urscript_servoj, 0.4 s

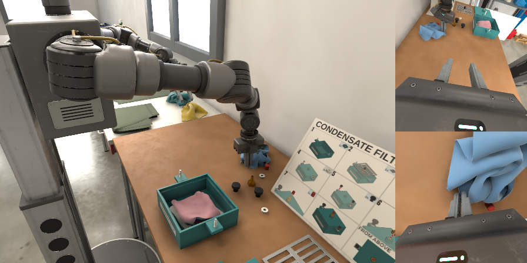R joints 80 2 -125 53 -54 8 -113, 621 -122 833, 7 -1 -100, 99 -15 7, 5. L joints 75 59 -99 96 -30 38 46, 496 240 1009, -1 -87 -50, -100 1 0, 40. Torso joints 833. Base. Camera 80 -813 1454, 36 80 -48, 91 -41 0
servoj([1.4039, 0.0298, -2.1747, 0.9246, -0.9424, 0.1425, -1.9727]) # right
rq_move(244) # right
servoj([1.3137, 1.0375, -1.7237, 1.6842, -0.5300, 0.6634, 0.8032]) # left
rq_move(163) # left
set_torso([0.833])
set_base([0.000, 0.000, 0.0000])

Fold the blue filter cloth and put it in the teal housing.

servoj([1.4084, 0.0306, -2.1734, 0.9283, -0.9457, 0.1449, -1.9719]) # right
rq_move(241) # right
servoj([1.3139, 1.0363, -1.7237, 1.6825, -0.5303, 0.6641, 0.8033]) # left
set_base([0.000, 0.000, 0.0002])
